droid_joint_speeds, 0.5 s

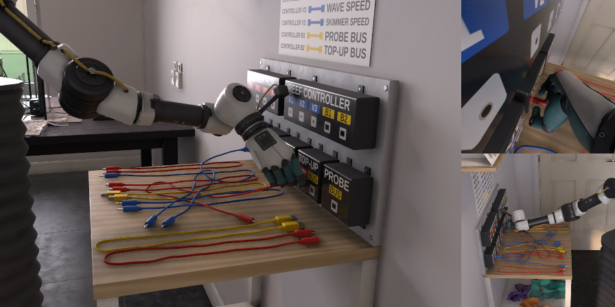R joints 17 47 51 -1 -64 124, 370 -770 52, 40 -28 -87, -58 -81 0, 14, tips 16 26 106, 17 68 108, 7 44 70, -10 41 62, -22 40 55. Torso joints 402. Base. Camera -469 -1225 373, 77 58 -26, 60 -80 1

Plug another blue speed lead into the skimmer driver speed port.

[-0.82, 0.44, 1.00, 0.49, -0.42, 0.37, 0.86, 0.000, 0.000, 0.000, 0.000, 0.000, 0.000, 0.000, -0.001, 0.003, 0.000, -0.001, 0.006, 0.001, -0.001, 0.006, 0.000, 0.000, 0.000, 0.000]
